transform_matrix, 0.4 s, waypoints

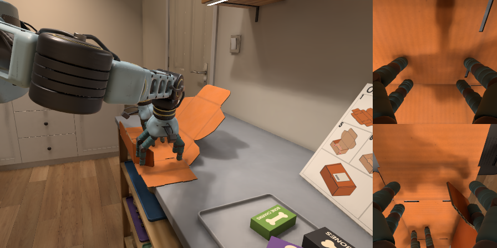R 460 -157 39, -1 27 -96, -100 1 1, 93, tips 18 -55 131, 19 54 131, -19 57 130, -19 -54 131. L 502 48 22, 23 -1 -97, 2 100 0, 75, tips 18 47 131, 19 -44 131, -19 -41 131, -19 41 131. Base. Camera 261 -812 335, 38 88 -28, 92 -38 3
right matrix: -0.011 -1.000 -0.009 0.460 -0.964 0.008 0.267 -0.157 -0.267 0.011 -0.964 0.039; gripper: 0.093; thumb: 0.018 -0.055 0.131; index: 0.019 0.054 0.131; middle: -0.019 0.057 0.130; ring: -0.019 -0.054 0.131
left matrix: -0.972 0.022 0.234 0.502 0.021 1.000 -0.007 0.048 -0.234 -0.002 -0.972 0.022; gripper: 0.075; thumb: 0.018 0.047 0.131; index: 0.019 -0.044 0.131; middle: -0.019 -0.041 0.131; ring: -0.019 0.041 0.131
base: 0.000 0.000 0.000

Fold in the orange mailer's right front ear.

right matrix: -0.011 -1.000 0.008 0.469 -0.922 0.014 0.387 -0.163 -0.387 -0.003 -0.922 0.039; index: 0.019 0.055 0.131; middle: -0.019 0.053 0.132
left matrix: -0.971 0.023 0.239 0.502 0.023 1.000 -0.004 0.049 -0.239 0.001 -0.971 0.013; gripper: 0.059; thumb: 0.018 0.042 0.131; index: 0.019 -0.039 0.131; middle: -0.019 -0.040 0.131; ring: -0.019 0.040 0.131
